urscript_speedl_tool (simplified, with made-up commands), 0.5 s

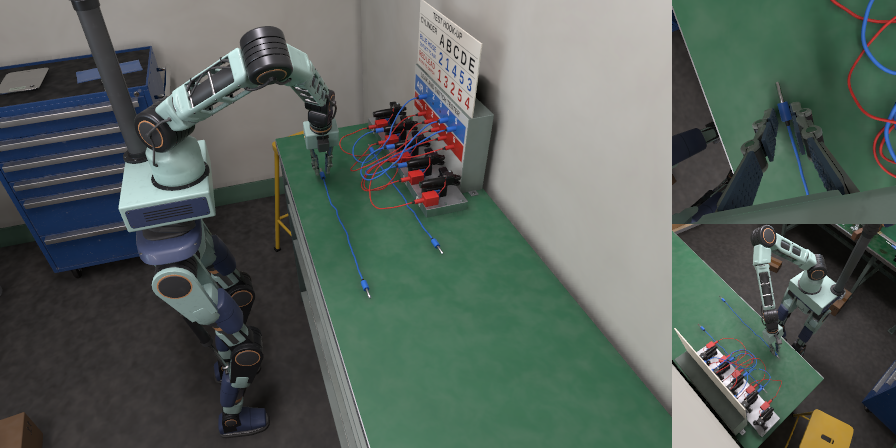R -93 870 1323, -6 96 28, 98 0 18, 21. Base. Camera 1772, -4 64 77, 100 6 0

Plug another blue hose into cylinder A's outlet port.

speedl(in_tool([-0.010, 0.000, 0.033, 0.00, 0.02, -0.01]), a=5)
rq_move(217)
set_base([0.000, 0.000, 0.000])
